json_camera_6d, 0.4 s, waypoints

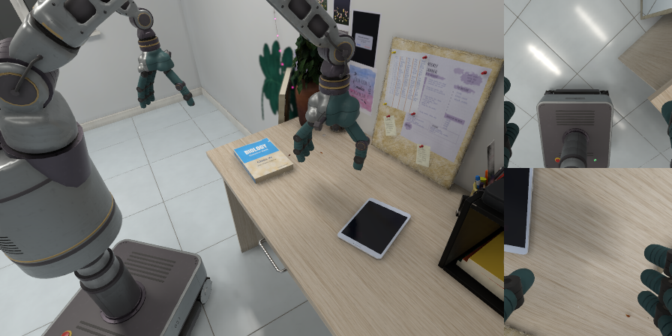R 261 -41 981, 12 78 61, -83 -25 49, 151, tips 0 -91 233, 37 88 235, 0 88 235, -37 88 235. L -392 -316 1377, 13 79 60, 94 9 -33, 202, tips 0 120 232, 37 -117 234, 0 -117 234, -37 -117 234. Camera 747, -13 -79 -60
{"right": {"position": [0.261, -0.041, 0.981], "rotation": [-0.540, 0.566, -0.623, -0.833, -0.254, 0.491], "gripper": 0.151, "thumb": [0.000, -0.091, 0.233], "index": [0.037, 0.088, 0.235], "middle": [0.000, 0.088, 0.235], "ring": [-0.037, 0.088, 0.235]}, "left": {"position": [-0.392, -0.316, 1.377], "rotation": [0.314, -0.610, 0.727, 0.940, 0.095, -0.326], "gripper": 0.202, "thumb": [0.000, 0.120, 0.232], "index": [0.037, -0.117, 0.234], "middle": [0.000, -0.117, 0.234], "ring": [-0.037, -0.117, 0.234]}}

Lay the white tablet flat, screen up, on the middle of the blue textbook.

{"right": {"position": [0.324, 0.068, 0.886], "rotation": [-0.646, 0.530, -0.549, -0.753, -0.322, 0.574], "gripper": 0.156, "thumb": [0.000, -0.094, 0.232], "index": [0.037, 0.091, 0.235], "middle": [0.000, 0.091, 0.235], "ring": [-0.037, 0.091, 0.235]}, "left": {"position": [-0.392, -0.316, 1.377], "rotation": [0.314, -0.611, 0.727, 0.940, 0.094, -0.327], "gripper": 0.202, "thumb": [0.000, 0.120, 0.232], "index": [0.037, -0.117, 0.234], "middle": [0.000, -0.117, 0.234], "ring": [-0.037, -0.117, 0.234]}}
